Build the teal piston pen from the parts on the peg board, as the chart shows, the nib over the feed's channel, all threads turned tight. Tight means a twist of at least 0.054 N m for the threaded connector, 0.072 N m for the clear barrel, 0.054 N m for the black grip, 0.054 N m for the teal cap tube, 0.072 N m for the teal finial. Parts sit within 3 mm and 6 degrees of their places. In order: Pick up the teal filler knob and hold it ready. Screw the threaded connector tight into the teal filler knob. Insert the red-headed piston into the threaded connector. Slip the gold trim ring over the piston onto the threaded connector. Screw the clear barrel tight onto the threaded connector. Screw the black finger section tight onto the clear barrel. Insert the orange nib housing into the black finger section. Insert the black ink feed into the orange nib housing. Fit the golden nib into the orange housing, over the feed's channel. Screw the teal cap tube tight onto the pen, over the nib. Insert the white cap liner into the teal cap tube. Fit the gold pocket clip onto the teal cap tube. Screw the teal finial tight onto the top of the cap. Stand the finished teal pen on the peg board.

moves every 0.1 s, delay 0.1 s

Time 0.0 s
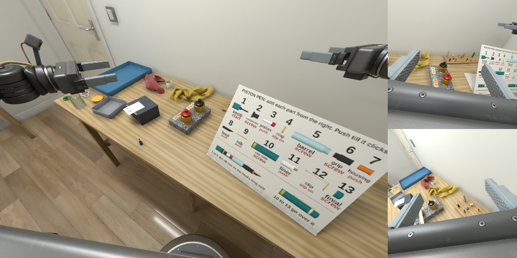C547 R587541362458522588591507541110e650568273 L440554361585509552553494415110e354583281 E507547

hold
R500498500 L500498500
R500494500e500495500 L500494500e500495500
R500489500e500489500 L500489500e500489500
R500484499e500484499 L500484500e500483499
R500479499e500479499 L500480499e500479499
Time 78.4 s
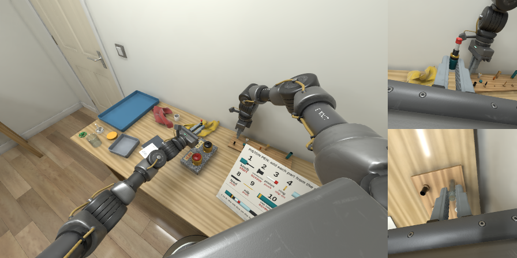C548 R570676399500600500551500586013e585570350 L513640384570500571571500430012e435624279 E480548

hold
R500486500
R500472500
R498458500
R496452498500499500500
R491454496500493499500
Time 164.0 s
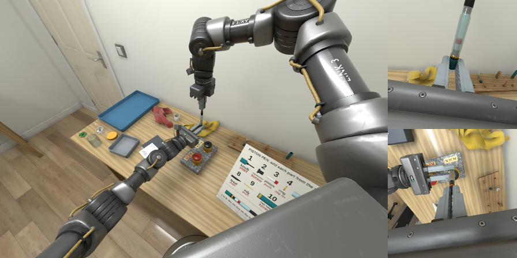C548 R511611382502600501563499578004e559522349 L513640384570500571571500430012e435624279 E480548

R500506499
R500506500
R500503500
R500504500
R500506499
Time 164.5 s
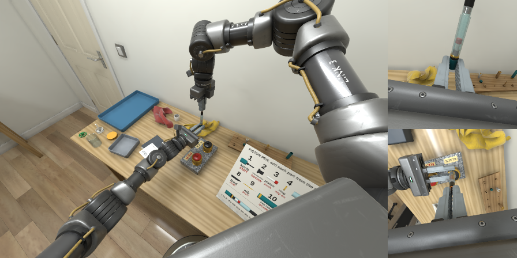C548 R511613382501600501562499578004e559523349 L513640384570500571571500430012e435624279 E480548

R500507500
R500507500
R500506500
hold
hold
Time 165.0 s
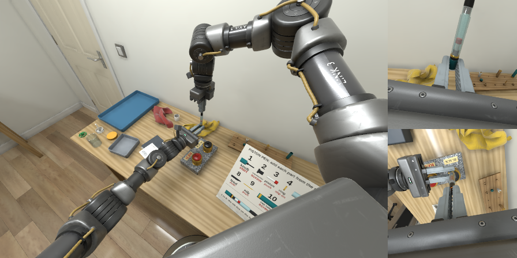C548 R511615382501600501563499578004e559525350 L512641383570502571571500430012e435624279 E480548

R501500499
R501497499
R500496499
R500496499
R500497500
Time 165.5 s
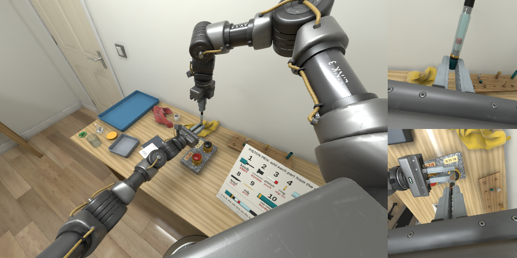C548 R511613382501600501562499578004e559524349 L513639384570500571571501430012e435624279 E480548

R500498500
hold
hold
R500498500500500500512
hold
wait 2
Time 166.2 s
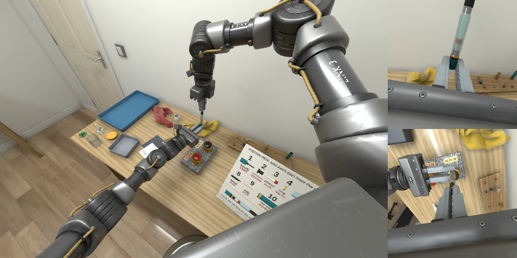C548 R511612382501600501563499578015e559523349 L513640384570500571571501430012e435624279 E480548

hold
hold
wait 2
R502489499500501500503
R507480499500502500500
R521486500501508500500
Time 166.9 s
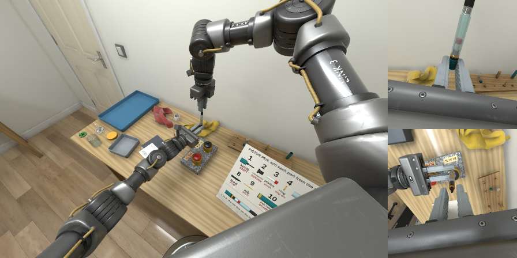C548 R512609382501600501563499577016e561521348 L513640383570500571571500430012e435624279 E480548

R537499501500514500500
R547507501500517500500
R549510502500518500500e543505496
R546512501500518500500e539507495
R543514500500518500500e537510495
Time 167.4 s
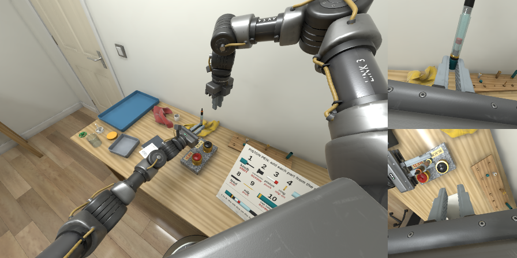C548 R532610382501600501582498558019e580523347 L512640383570500571571500430012e435624279 E480548

R542518500500518500500
R544522500500518500500
R544527498500517500500
R543531496500516500500
R537529494500516500500
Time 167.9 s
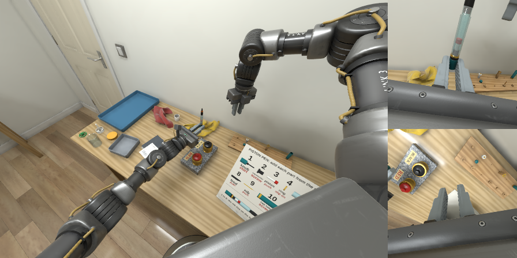C548 R556622382501600500596499528019e599532343 L513640384570500571571500430012e435624279 E480548

R532528491500516500500
R529527489500516500500
R530528488500517500500
R531531486500518500500
R532532485501518500500
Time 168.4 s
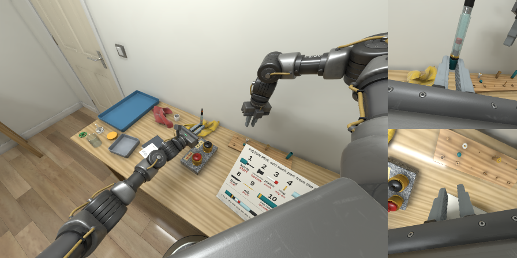C548 R572636377501600500600499501019e611541339 L513640384570500571571500430012e435624279 E480548

R534533484501519500500
R533532483500518501500e524525482
R533533483500518501500e525527480
R532533484500518500500e521523480
R530534485500517500500e515519486
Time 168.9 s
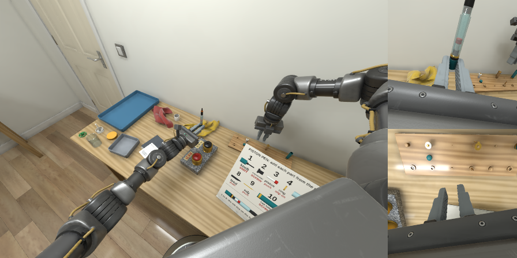C548 R591656368500600500593500464019e626556328 L513640384570500571571500430012e435624279 E480548

R524534488500514500500e509514490
R515531492500508500500
R506524496501503500500
R501514499
hold
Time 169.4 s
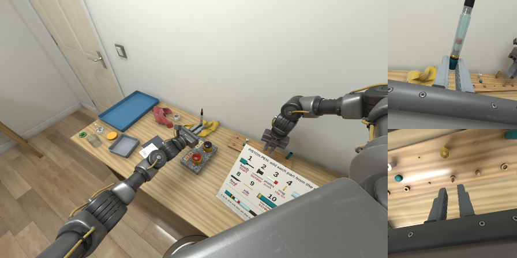C548 R600672363500600500586500448019e628562326 L513640384570500571571500430012e435624279 E480548

hold
hold
hold
R500510500
R501520501500501500500
R501522500
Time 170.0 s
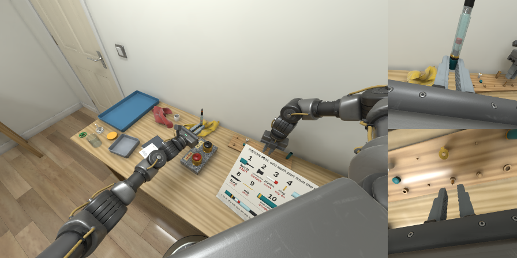C548 R600674364500600500586500449019e627563327 L513640384570500571571500430012e435624279 E480548

R501516500
R500508500500500500500
hold
hold
R499499499500500500481
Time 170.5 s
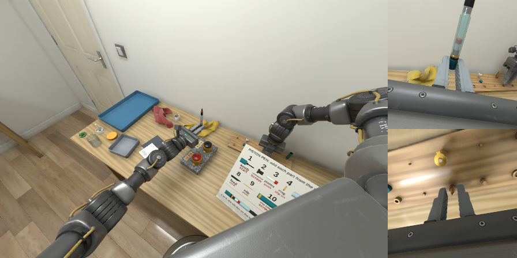C548 R600681364500600500585500448019e625567329 L513640384570500571571500430012e435624279 E480548

hold
R500500500
hold
hold
hold
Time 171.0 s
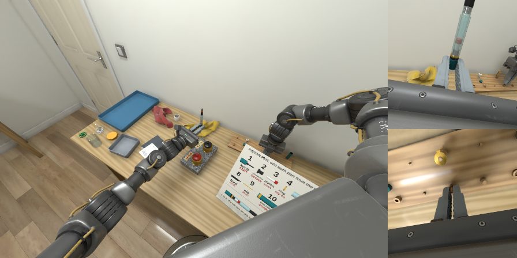C548 R600681364500600500585500448005e625567329 L513640384570500571571500430012e435624279 E480548

R500487500
R500472500
R498458501
R494450502500499500500
R484451507500492500500e501478502
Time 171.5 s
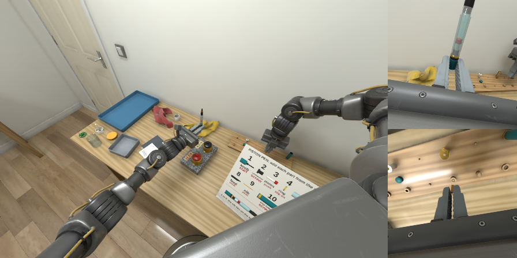C548 R599665364500600501586501448005e629560325 L513640384570500571571500430012e435624279 E480548

R474456512499485500500
R466460516499482499500
R463462518499482499500
R463462518500482500500
R464462517500482500500
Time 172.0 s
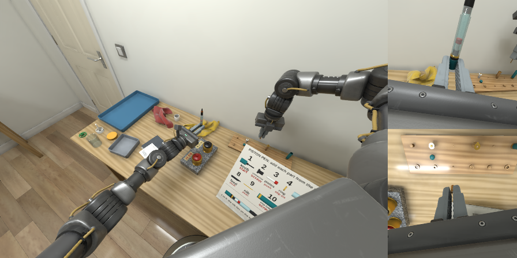C548 R584645371500600500596500473005e624551330 L513641383570500571571500430012e435624279 E480548

R464463515500482500500
R463463516500481500500e469472518
R465465515500481500500e468466515
R466466513500482500500
R464466509500483500500e469472510
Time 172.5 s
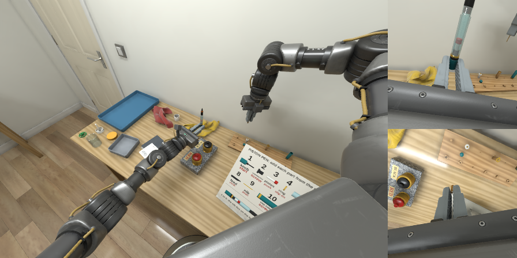C548 R564624380500600500599500511005e606535341 L513640384570500571571500430012e435624279 E480548

R461466507500484500500e465470509
R458466504500484500500
R456469501500483500500
R453473500500483500500
R452479500499483500500e457477504
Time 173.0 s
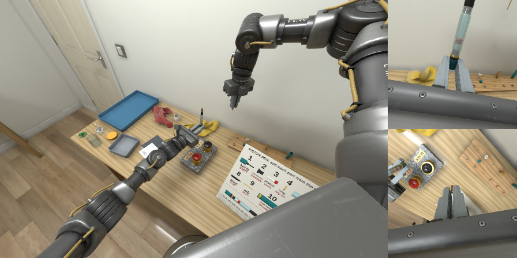C548 R541607383501600500591499541005e587522345 L513640384570500571571500430012e435624279 E480548

R449483500499482501500e453477502
R448485499500482500500
R449489499501482500500
R453492499500483500500
R469503499500486501500
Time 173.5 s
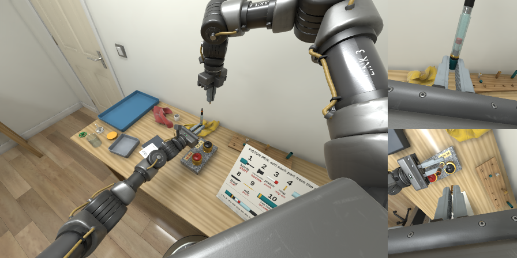C548 R515599382501600500573500568005e562514346 L513640384570500571571500430012e435624279 E480548

R485513500500489501500
R497512501
hold
R501500499500500500500
R499499499
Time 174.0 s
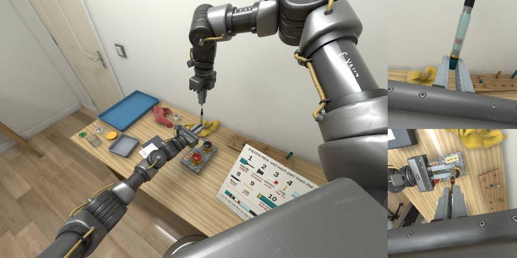C548 R510603382500600500566500575005e558517347 L513640383570500571571500430012e435624279 E480548

hold
hold
R501502499501500501500
R502504499501500502500
R502506499
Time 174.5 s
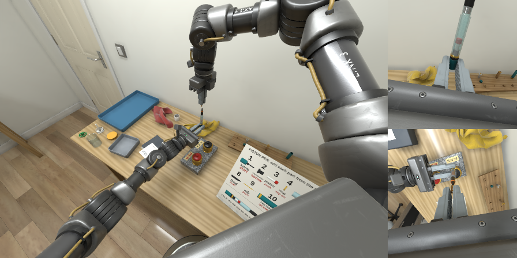C548 R511604382499600501566500575005e560517347 L513640384570500571571500430012e435624279 E480548

R500507499
R499507500
R500506500
R501506499
R501505499
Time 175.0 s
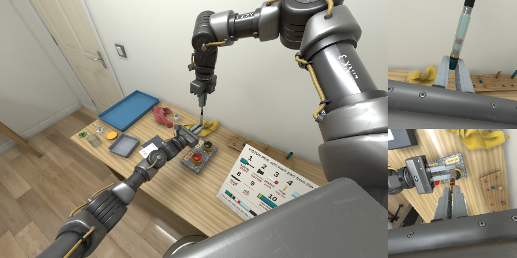C548 R511607382498600501566501575005e561519348 L513640384570500571571500430012e435624279 E480548

R501504499
R500504499
R500504500
R500503500
R500503500
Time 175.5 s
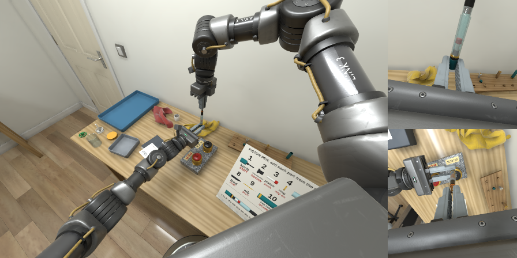C548 R511610382498600501566501575005e561521348 L513640384570500571571501430012e435624279 E480548

R500503500
hold
hold
hold
R500503499
R500505500
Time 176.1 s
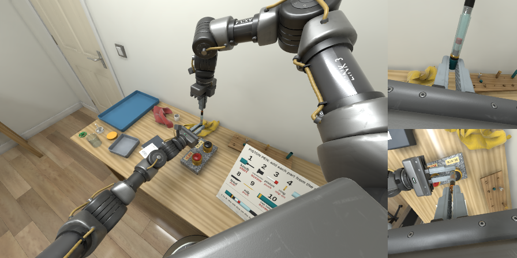C548 R511611382498600501566501575005e561521349 L513640384570500571571501430012e435624279 E480548

R500507500
R500507500
R500507500
R500507499
hold
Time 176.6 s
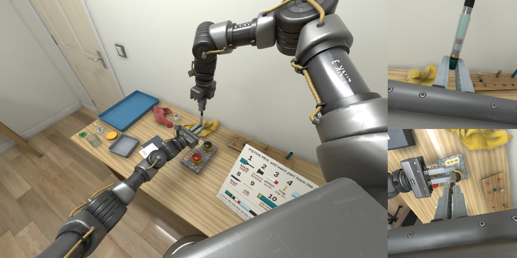C548 R511614382498600501566501575005e561523349 L513641383570501571571500430012e435624279 E480548

hold
hold
R500501499
R500498499
R500496499
R500496499
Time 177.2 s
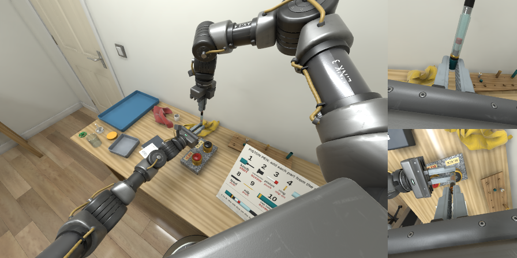C548 R511613382498600501566501575005e561522349 L513640384570500571571501430012e435624279 E480548

R500497500
R500498500
hold
hold
R500499500500500500512
hold
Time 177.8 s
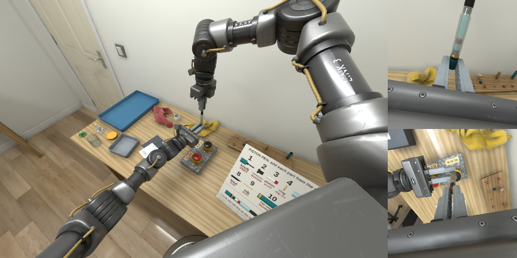C548 R511612382498600500566501575005e561522349 L513639384570500571571501430012e435624279 E480548

hold
hold
hold
hold
R504487499500500500511
R510478500
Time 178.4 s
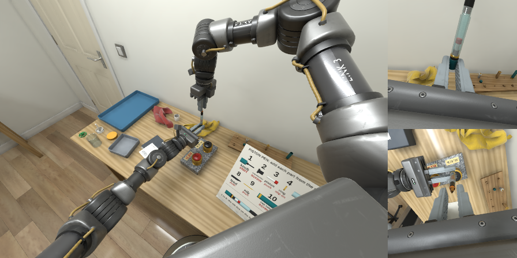C548 R511610382498600500566501575028e561521348 L513640384570500571571500430012e435624279 E480548

R528485500500499500500
R546502499500498500500e539495495
R556510501500498500500e546501495
R558513502500498500500e545505494
R557514502500498500500e547513494
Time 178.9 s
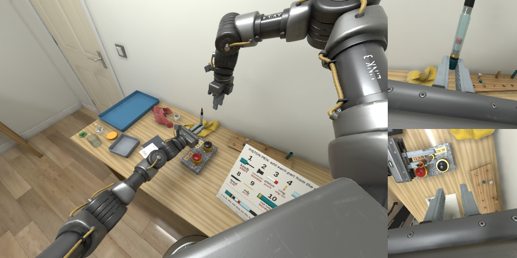C548 R534610382498600501564501577028e581519345 L513640384570500571571501430012e435624279 E480548

R554515500500498500500e546518493
R553518498500498499500
R552521496500498499500
R552524494500498499500
R550525491500498500500e539524486
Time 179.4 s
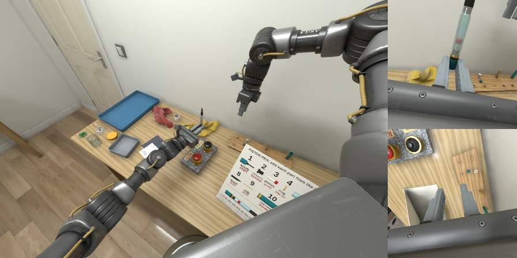C548 R563620381499600501561500579028e604528340 L513640384570500571571500430012e435624279 E480548

R548526488500498500500e538525484
R549527487500498500500e537524481
R548527486500498499500e534525480
R547527485500498499500
R547527486500498500500e530523477
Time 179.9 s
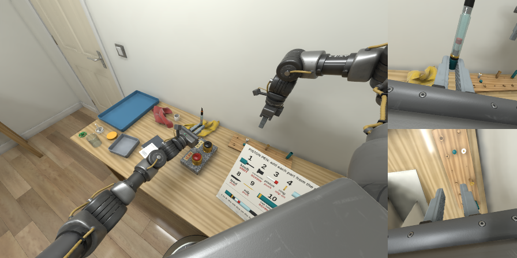C548 R589634374499600500557500582028e623541330 L513640384570500571571500430012e435624279 E480548

R547528486500498500500e527523477
R547528486500498499500e523521478
R547527486500498499500e522521477
R548527486500498500500
R547527486500498500500
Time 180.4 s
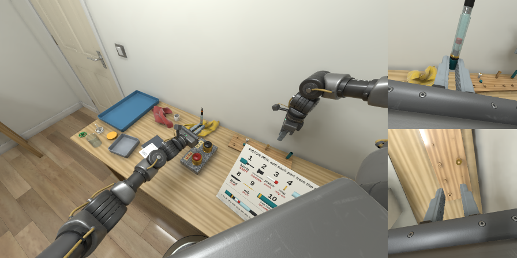C548 R612648368500600500555500584028e634550320 L513640384570500571571500430012e435623279 E480548

R546529486500498500500
R542530487500498499500
R530530491500498499500
R514526496
R504515499
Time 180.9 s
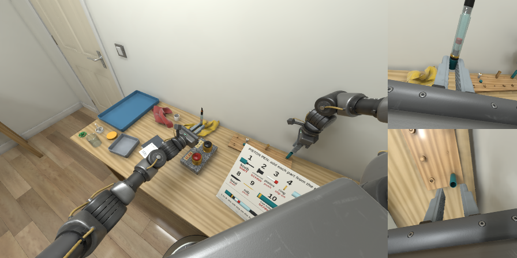C548 R632665362500600499551501586028e638558314 L512640384570500571571501430012e435624279 E480548

hold
R499499500501500500500
R500499499
hold
R500501500
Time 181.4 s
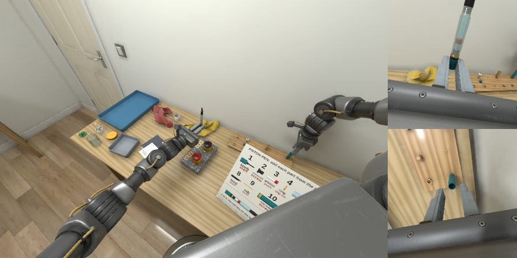C548 R633666362500600500551500586028e639558314 L513640384570500571571500430012e435624279 E480548

R499507500
R499514499
R500519499
R500519500
R500515500
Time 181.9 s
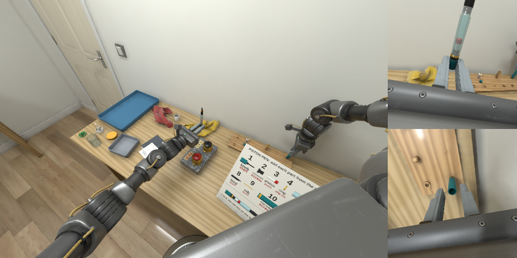C548 R633672361500600500551500586028e637560316 L513640384570500571571500430012e435624279 E480548

R500509500
R500504499
hold
hold
R500500500500500500472
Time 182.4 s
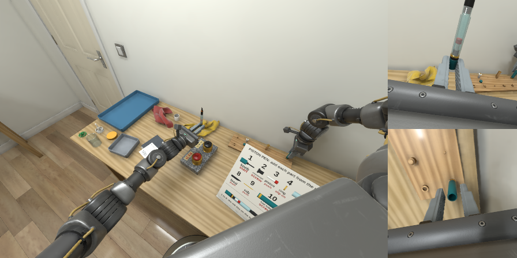C548 R633676361500600500551500586028e635562318 L513640384570500571571500430012e435624279 E480548

hold
hold
hold
hold
hold
R499486500
